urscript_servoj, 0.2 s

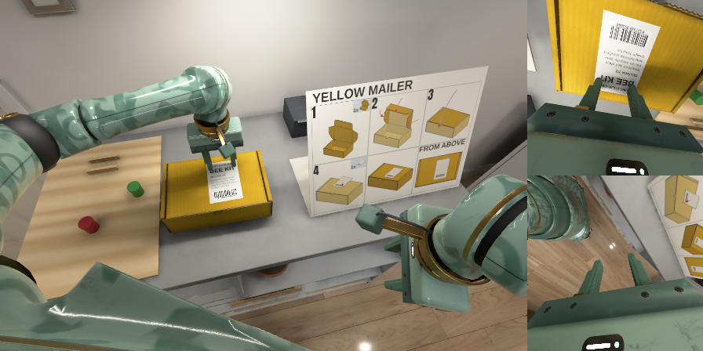R joints 100 38 -103 144 104 -99 40, 304 -125 178, 15 3 -99, 98 14 16, 46. L joints 58 48 -61 106 104 -117 -59, 453 252 92, 0 1 -100, -53 85 1, 46. Torso joints 342. Base. Head 20 54. Camera 133 25 568, 55 20 -81, 34 -94 0
servoj([1.7442, 0.6671, -1.7996, 2.5206, 1.8090, -1.7283, 0.6969]) # right
rq_move(149) # right
servoj([1.0094, 0.8334, -1.0704, 1.8447, 1.8174, -2.0378, -1.0237]) # left
rq_move(148) # left
set_torso([0.342])
set_base([0.000, 0.000, 0.0000])
set_head([0.3512, 0.9487])

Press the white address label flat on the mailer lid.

servoj([0.9985, 0.8309, -1.0673, 1.8337, 1.7991, -2.0256, -1.0413]) # left
set_base([0.000, 0.000, -0.0001])
set_head([0.3489, 0.9482])
